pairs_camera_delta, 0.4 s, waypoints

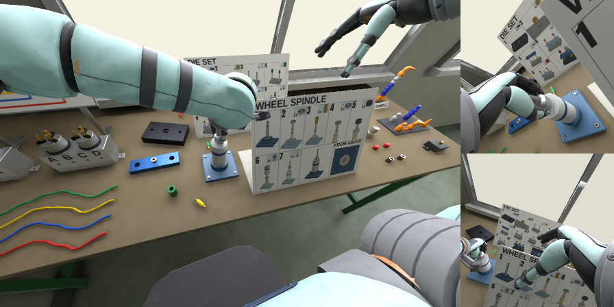R 189 -174 283, -51 56 66, -7 -79 62, 81, tips 13 -10 103, 18 89 104, 3 90 105. L -32 -53 456, -4 62 78, 44 72 -54, 24, tips 12 -20 105, 20 -57 105, 5 -57 106. Base. Head -19 44. Camera 492, 4 -62 -79

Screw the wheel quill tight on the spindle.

R: position x=-2 y=+0 z=+0 rotation rx=+0.0 ry=+0.1 rz=-0.1 thumb thumb_x=+0 thumb_y=+0 thumb_z=+0 index index_x=+0 index_y=+0 index_z=+0 | L: position x=-2 y=+1 z=+0 rotation rx=-2.1 ry=+26.4 rz=+34.3 grip=-18 thumb thumb_x=+1 thumb_y=-17 thumb_z=-6 index index_x=-1 index_y=+7 index_z=-2 middle middle_x=+0 middle_y=+8 middle_z=-4 | base forward=+0 left=+0 turn_left=+0.0
